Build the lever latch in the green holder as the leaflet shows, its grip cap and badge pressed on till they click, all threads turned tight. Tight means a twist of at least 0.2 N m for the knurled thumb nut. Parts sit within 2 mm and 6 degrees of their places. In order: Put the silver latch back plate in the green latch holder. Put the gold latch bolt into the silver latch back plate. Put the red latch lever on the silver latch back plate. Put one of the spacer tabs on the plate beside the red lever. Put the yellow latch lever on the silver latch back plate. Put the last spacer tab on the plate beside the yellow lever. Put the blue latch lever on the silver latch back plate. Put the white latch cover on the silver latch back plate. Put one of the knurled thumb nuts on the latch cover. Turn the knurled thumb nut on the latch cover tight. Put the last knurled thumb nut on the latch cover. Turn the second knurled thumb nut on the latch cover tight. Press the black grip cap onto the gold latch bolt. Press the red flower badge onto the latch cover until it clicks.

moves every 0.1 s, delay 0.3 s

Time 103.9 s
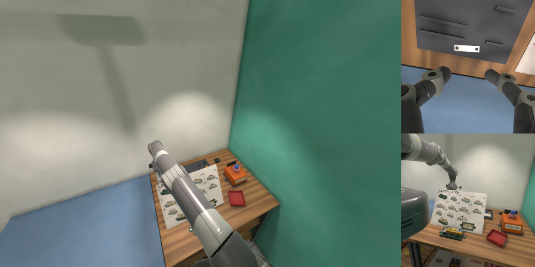C534 R422714418494600497555500417051t500462676i530624657m500536678r470625657e475619339

R500521500e500521500
R500518500e500518500
R500512500e500514500
R500505500e500507499
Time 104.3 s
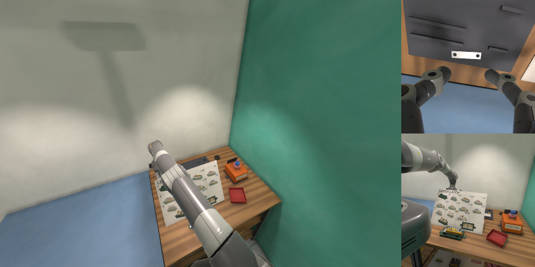C534 R422714418494600497555500417051t500462676i530624657m500536678r470625657e475619339

R501501500
hold
hold
hold
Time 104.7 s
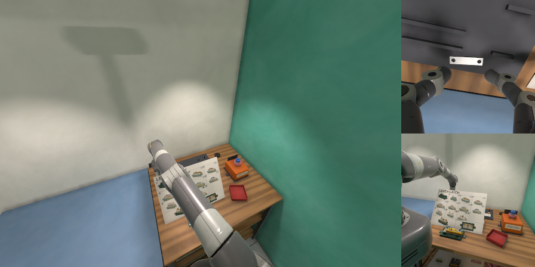C534 R422712418494600497555500417051t500462676i530624657m500536678r470625657e475618339

R499509500
R499517500
R499519500
R499513500
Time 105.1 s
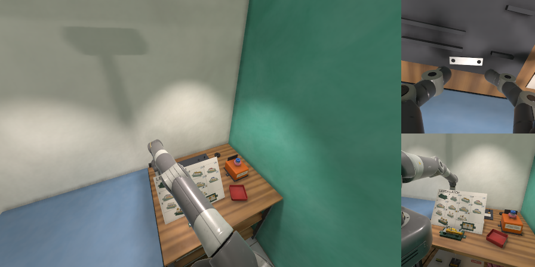C534 R422713419494600497555501417051t500462676i530624657m500536678r470625657e475619339

R500507500
Rm500499500
hold
R500503501500500500500
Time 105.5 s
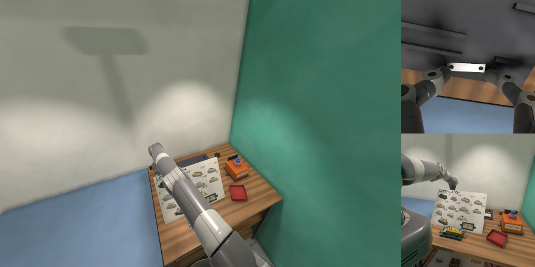C534 R421719418494600497555500417051t500462676i530624657m500536678r470625657e475624340

hold
Rt500504500m500496500
Rt500512500m500488500
hold
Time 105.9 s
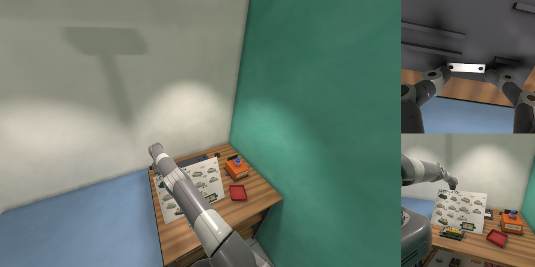C534 R421719419494600496555500416051t500462676i530624657m500536678r470625657e476626340

Rt500510500m500487500
Rt500502499i500499501m500493498r500499501
Rt500504498i500495505m500490497r500494505
R499503501t500507498i500493506m500486496r500493506
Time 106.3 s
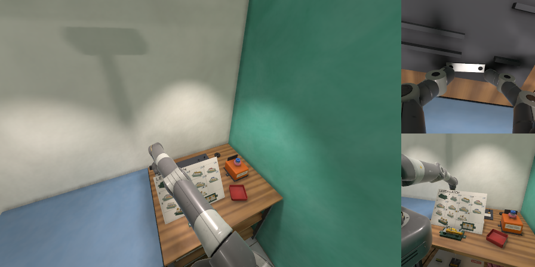C534 R421719419495600496555500416041t500470676i530624657m500534679r470625657e476626340

R499498501i500493506r500493506
R500492501i500492506r500492506
R500482500t500507498i500492506r500492506
R500474500i500492506r500492506
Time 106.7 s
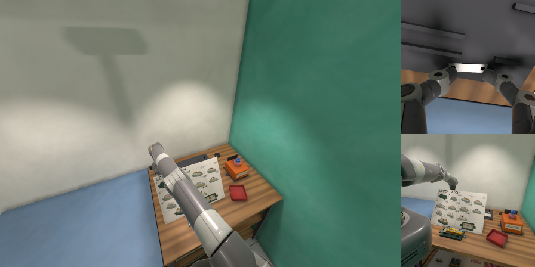C534 R421719419495600496555500416037t500472675i530621660m500532678r470621660e476626340

R501472501i500492505r500492505
R502477501i500493505r500492505
R501487500r500493504
Ri500496502r500493504
